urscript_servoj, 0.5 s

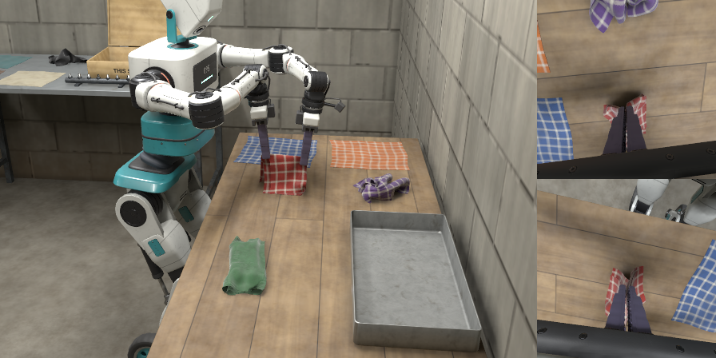R joints 94 37 -85 123 89 -92 72, 381 -105 119, 12 3 -99, -24 97 0, 6. L joints 94 -8 -93 50 102 -92 -108, 498 -76 98, -12 -3 -99, 23 -97 0, 4. Torso joints 328. Base. Camera 914 -1910 876, -25 88 -41, 96 28 0
servoj([1.6361, 0.6432, -1.4892, 2.1407, 1.5594, -1.6009, 1.2565]) # right
rq_move(243) # right
servoj([1.6396, -0.1439, -1.6156, 0.8759, 1.7736, -1.6059, -1.8855]) # left
rq_move(248) # left
set_torso([0.328])
set_base([0.000, 0.000, 0.0000])

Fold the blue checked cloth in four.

servoj([1.6746, 0.7149, -1.4221, 2.1207, 1.6599, -1.6602, 0.9570]) # right
rq_move(240) # right
servoj([1.6821, -0.0964, -1.5697, 0.9590, 1.8179, -1.6260, -1.6193]) # left
rq_move(243) # left
set_base([0.000, 0.000, 0.0003])
